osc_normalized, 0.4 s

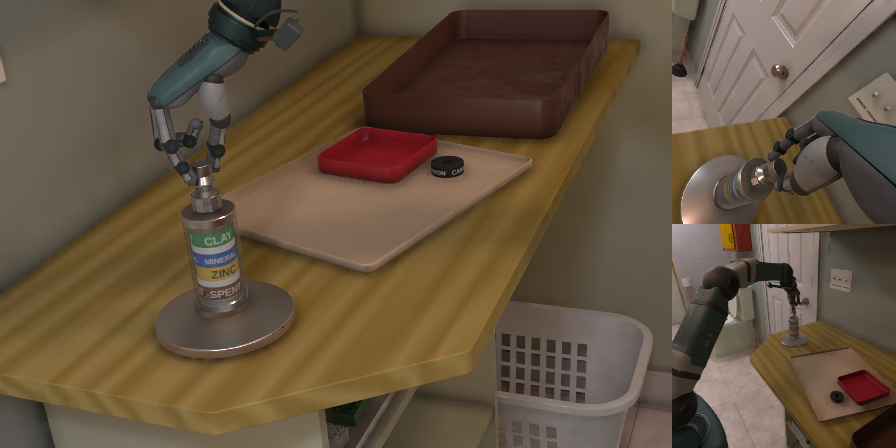R 723 220 189, 0 0 -100, 96 30 0, 2, tips 3 34 124, 28 57 126, 7 44 77. Base. Camera 374 1158 565, 20 -89 -42, -98 -17 -10

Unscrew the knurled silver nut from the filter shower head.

[0.000, 0.000, 0.000, 0.000, 0.000, 0.000, 0.73, 0.060, -0.051, 0.002, -0.058, 0.053, 0.001, 0.000, 0.000, 0.000, 0.000, 0.000, 0.000]
